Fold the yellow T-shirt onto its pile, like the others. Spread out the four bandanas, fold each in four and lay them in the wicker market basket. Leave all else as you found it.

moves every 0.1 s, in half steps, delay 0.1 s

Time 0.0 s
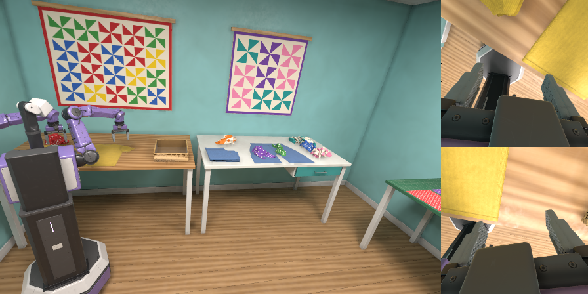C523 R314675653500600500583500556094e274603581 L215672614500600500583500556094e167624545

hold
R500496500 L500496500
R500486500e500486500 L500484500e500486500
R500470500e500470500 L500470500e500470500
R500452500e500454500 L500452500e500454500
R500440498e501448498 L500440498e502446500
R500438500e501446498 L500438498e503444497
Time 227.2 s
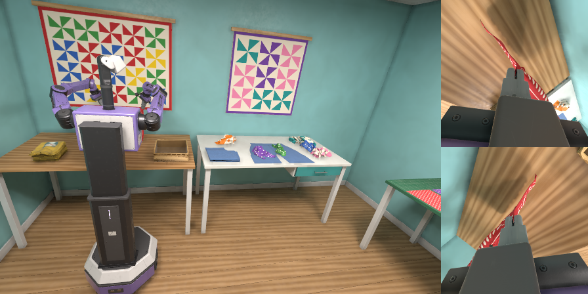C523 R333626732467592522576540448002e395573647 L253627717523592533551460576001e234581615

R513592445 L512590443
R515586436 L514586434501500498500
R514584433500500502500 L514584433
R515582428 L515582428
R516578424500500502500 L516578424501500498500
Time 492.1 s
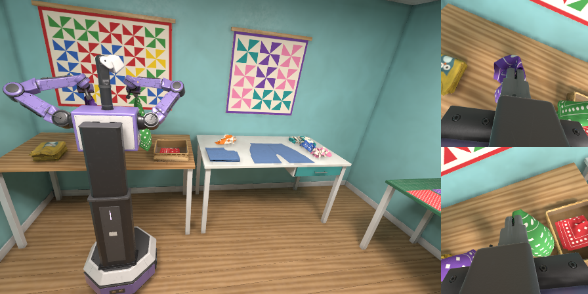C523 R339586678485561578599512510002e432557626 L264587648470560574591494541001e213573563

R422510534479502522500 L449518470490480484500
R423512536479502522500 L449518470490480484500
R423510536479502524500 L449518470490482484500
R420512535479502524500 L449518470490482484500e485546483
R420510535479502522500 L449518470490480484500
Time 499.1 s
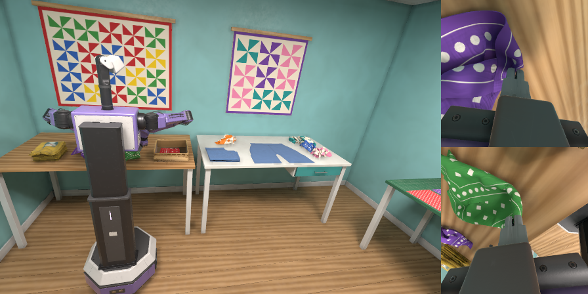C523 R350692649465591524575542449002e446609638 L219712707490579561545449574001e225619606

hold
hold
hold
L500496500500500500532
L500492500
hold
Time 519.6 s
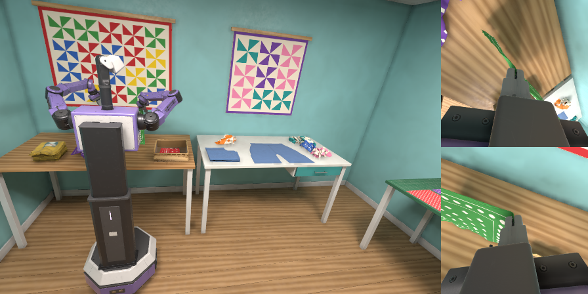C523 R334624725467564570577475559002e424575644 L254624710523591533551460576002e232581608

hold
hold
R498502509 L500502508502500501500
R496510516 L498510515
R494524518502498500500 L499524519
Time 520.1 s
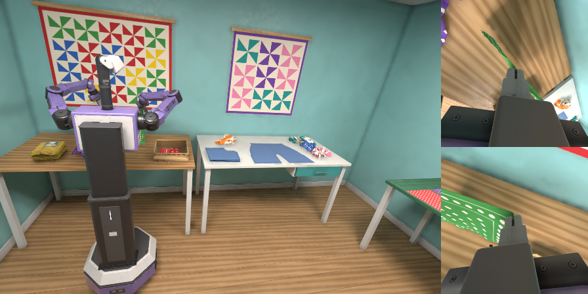C523 R334624726467564570577475559002e423575645 L254624710523591534551459575002e233582609

R497540513500494498500 L497540513
R501558496499490496500e507530511 L501558498
R505568480497488495500 L505568478
R507574463498486492500 L507574463
R507572455498484490500 L507572455502500500500
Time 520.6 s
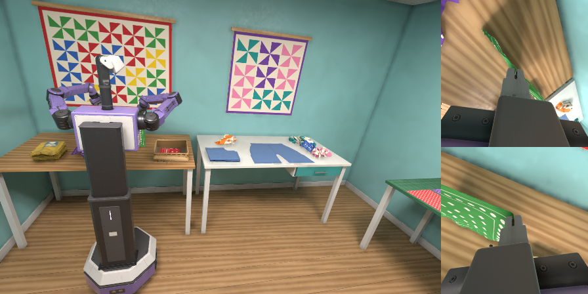C523 R334635726465565567573474563002e424581647 L255635711522591534552459575002e229586608

R508570449497482486500 L508570450
R510568448495482487500 L510568448501500498500
R510566444497480486500 L510566444
R512564441497482486500 L512564441
R513560439497482486500e517514496 L513560437
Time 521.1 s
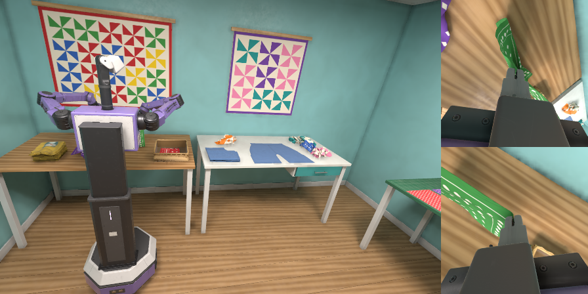C523 R336650715462570561561469573002e428583646 L256651699523591535551458575002e220591599

R513558437497482486500 L513558437502500500500
R512558435497482486500 L512556435
R512556435497484486500 L512556435
R512554435495484487500 L514556433500500498500
R514554434495484487500 L514556433
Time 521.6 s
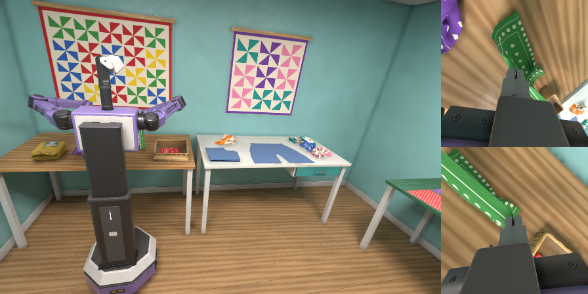C523 R339662702462574555549465580002e430585645 L259662687523590536551457574002e214594592

R514554433497482486500e510514499 L514554434
R514556433497482486500e506512500 L512554435502500500500
R514556434497482486500e495502503 L512556435
R512558435497482486500e485492506 L512558435
R511558437499478488500 L511560437500500498500
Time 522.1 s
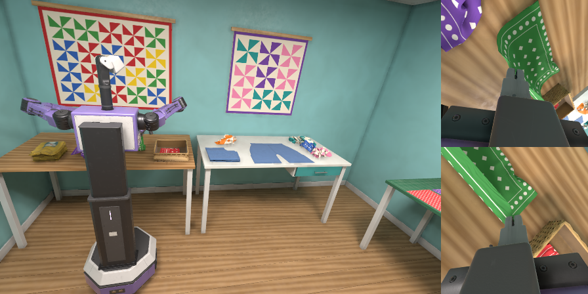C523 R342676686463580547533464587002e431586645 L262676671524590537551456574002e209599581

R511560437501476487500 L511560439
R511562439503474487500e478506512 L511562439
R511562439502472485500e473504515 L514562441
R512562441502472485500e473510515 L511564439
R512562441502472485500 L512562441
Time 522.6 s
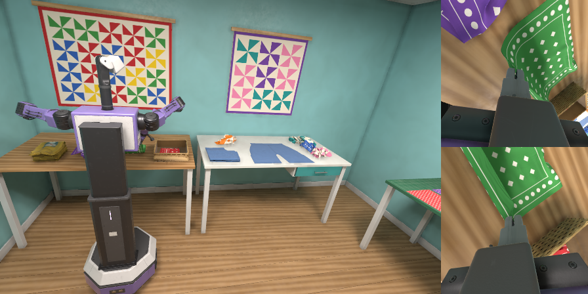C523 R344688674463583542514460591002e428587647 L264688659524590537550456574002e207603576

R511562439503474487500 L511562439
R513560439503474487500 L511562439
R513560437503474487500e466520519 L513560437
R515558436503472487500e457516519 L513558437
R514554433504472484500e457520519 L512554433
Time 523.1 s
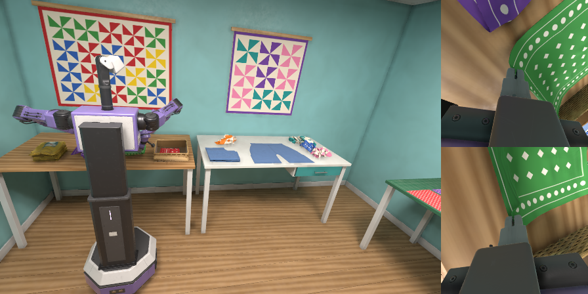C523 R347701661464586536491458590002e423593651 L267702646524590537550456574002e206608572

R513550431504472484500e459526517 L511550431
R514546426505472486500e453524516 L514544426
R516540426505472488500e440516515 L514540426
R516530432506476490500 L514530433502500500500
R511520439507480494500 L512522441503500497500
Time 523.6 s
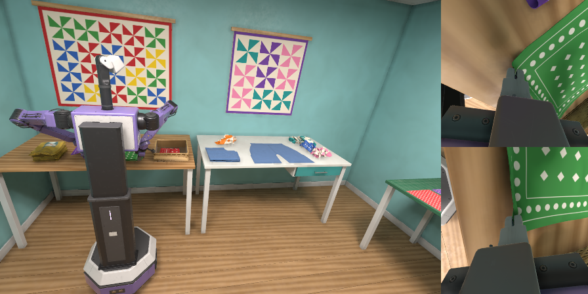C523 R350713644466588532466457584002e410598655 L270714629524590537550456574002e205614565

R509512454505484497500 L509514452505500497500
R508508465506488499500 L507510463
R505504480
hold
L500500498
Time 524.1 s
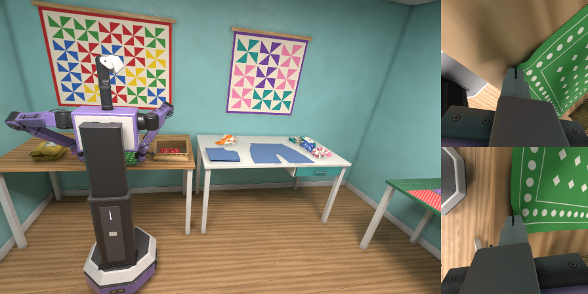C523 R352716635465588532457455578002e406601656 L272716620526588540550453573002e205615560

hold
hold
R500490506498502500500 L500488506
R497480513496506501500 L497476513498500500500
R496462524493514504500 L496460524496500501500
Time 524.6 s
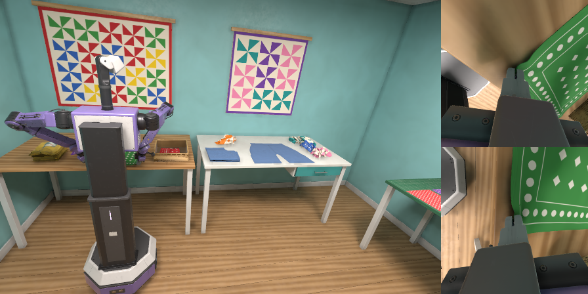C523 R352715635465588532457455578002e406601656 L272716620526588539550453573002e205615560

R494450533491520506500e538450488 L493446531494500501500
R491434546490524509500e553438480 L492432543
R490424556491528513500 L489422554
R486418566493532514500 L490416565498500500500
R485418572496534516500 L487416569
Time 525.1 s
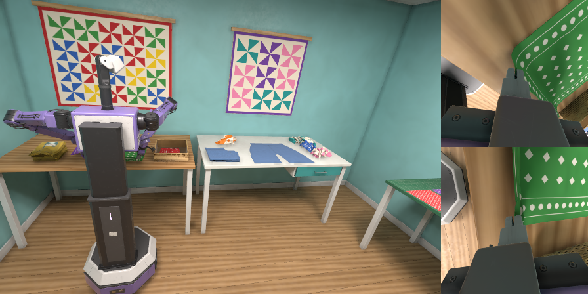C523 R350702644464588531474458587002e417586651 L270702629525590537550455574002e205610558

R484420574496534516500 L486420574
R484422576496532517500e537454466 L484422576
R484424576498532517500e535460468 L485424578
R485426578498532517500e532464471 L485424580
R485426580498532517500e520464472 L485426580e506478542
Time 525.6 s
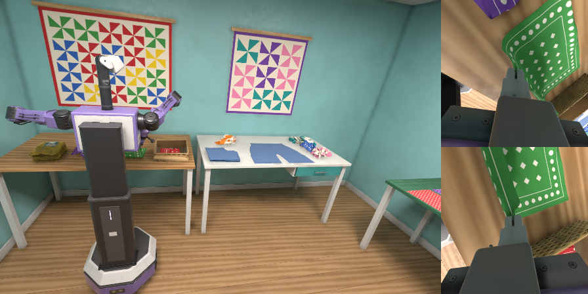C523 R347686659463585537499460591002e423577646 L267686644525590536550456575002e205605563

R485426580496532517500e512464474 L483426581
R485426578498532515500e507468478 L483428579
R483424579498532517500 L485426578
R485424578500530516500 L485424578
R485422578502526518500 L486422576500500502500
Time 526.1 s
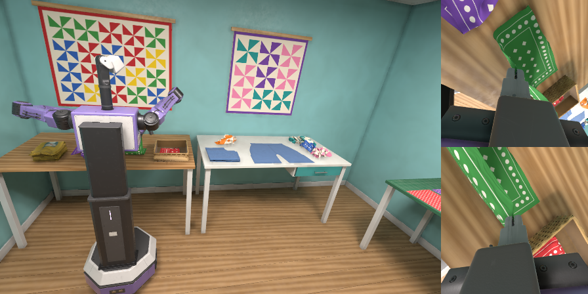C523 R343668678462581546529463588002e426568639 L263668663525590536550456575002e207598575

R486422576504524517500 L486420576
R486422574506524517500e501486489 L486422574499500502500
R484422574506524517500e498490492 L484422576
R484424574504524517500e495492495 L484422576
R485426578504522517500e489492499 L485424578
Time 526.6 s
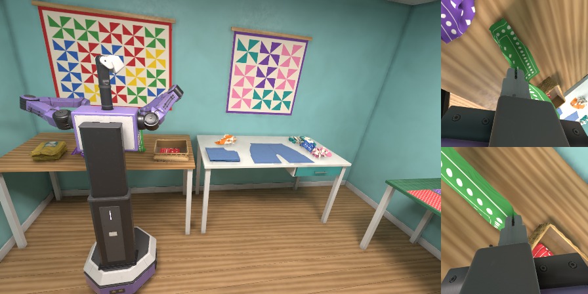C523 R340651695462574555550466580002e426565637 L260651680524591535551458575002e212591586

R485426580504522517500e486492502 L485426578500500502500
R484428583506524517500e481496507 L485430580499500502500
R484432583506524517500e476500510 L484434584
R483438587506524515500e469502516 L483438589
R484446591506522515500 L481446589
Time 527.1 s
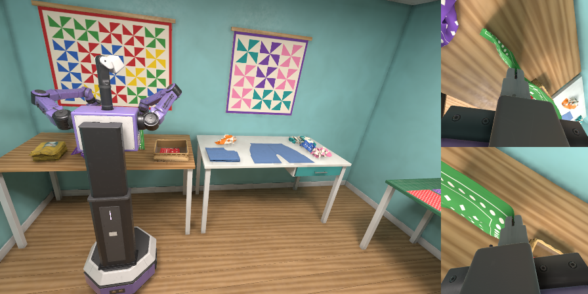C523 R336635713463567564567471568002e421564638 L257635698523591534551459575002e222585600

R484456584505520511500 L484456584
R486466576504516509500 L486468574502500500500
R488476557503512505500 L488478559
R492484541503508503500 L490484542504498499500
R496490524 L494490524
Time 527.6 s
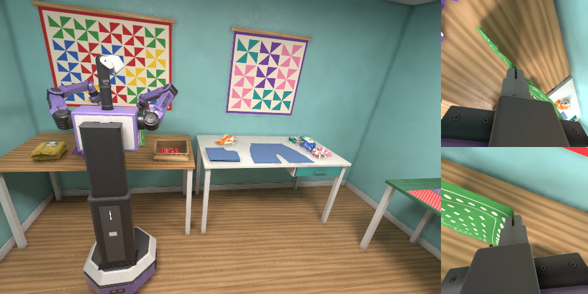C523 R333627729467563570577475559002e414565642 L254627713524591534551458575002e234584611

hold
hold
hold
L500500500500500500500
hold
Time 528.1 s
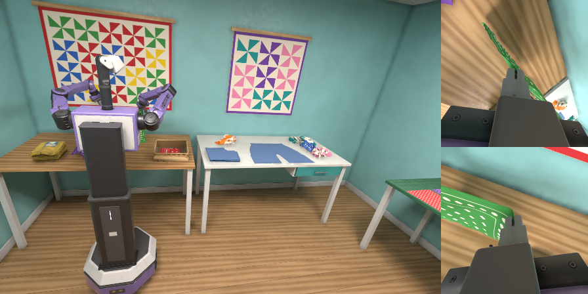C523 R332626732468562571578475557002e412566643 L253626716524590535551457575002e236585614

hold
hold
hold
hold
hold
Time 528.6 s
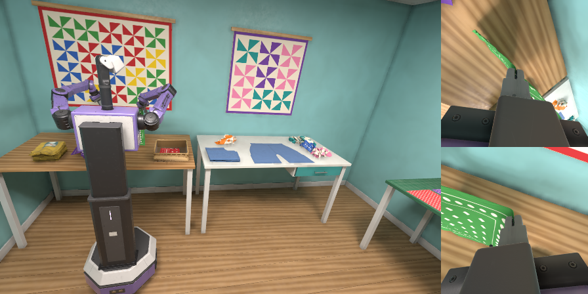C523 R332626732468562571578475557002e413566643 L253626717524590535551457575002e237585614

hold
R500506498 L500506498
R501514498 L500514498
R504526493498500499500 L500526494
R505532488498498499500 L501532489498500500500
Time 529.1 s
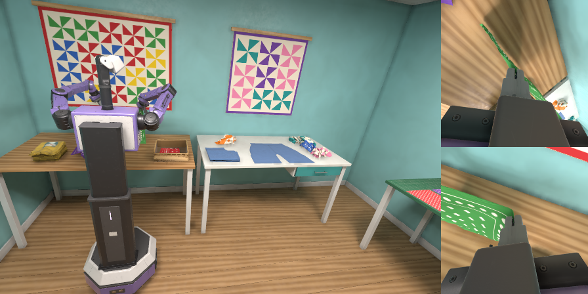C523 R332627732468562571578475557002e412566643 L253627716524590535551457575002e236585613

R508532475498496499500 L506534474
R511530460497492497500 L509530461
R511522448497490497500 L511522446498500500500
R511516439497490495500 L511516439
R511516439497490495500 L511516437
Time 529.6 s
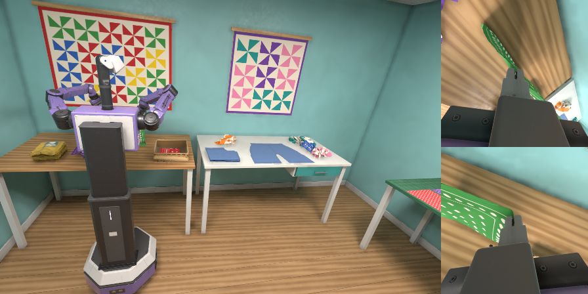C523 R334634726466564569575474561002e416566642 L254634711524591534551458575002e229586608

R512522443496488493500 L510522442498500500500
R511530448496486491500 L511528446
R510534452496486491500e519502493 L510536452
R508536459496488491500e514506498 L508536459
R506534466496492493500 L506532467
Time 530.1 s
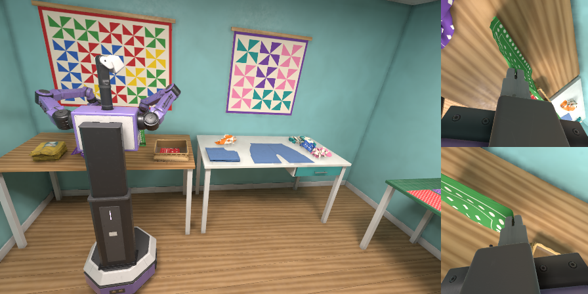C523 R337640712463568563566472569002e422565639 L257640697523591534551459576002e220587597

R504528476499494494500 L504526476
R502520483499494496500 L504520483
R502512491 L501512489
R501504496500498498500
hold
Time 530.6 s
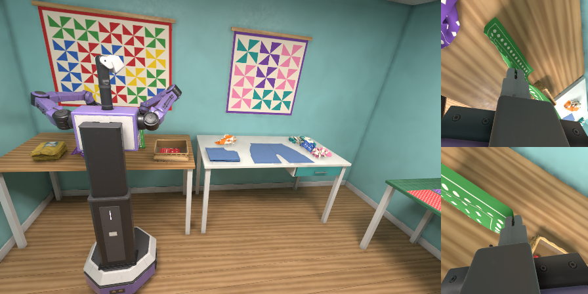C523 R337645708463570561562470572002e423566639 L258645693523591534551459576002e218589595

R500500500 L500500500
hold
hold
hold
hold
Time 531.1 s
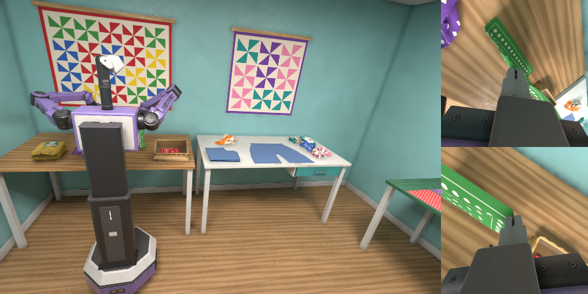C523 R338645708463570561562470572002e422565639 L258645692523591534551459576002e217589595

hold
hold
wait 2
R502506493500498498500 L502506493
R502514485499494496500 L503516487
R504526476499492494500 L504528476
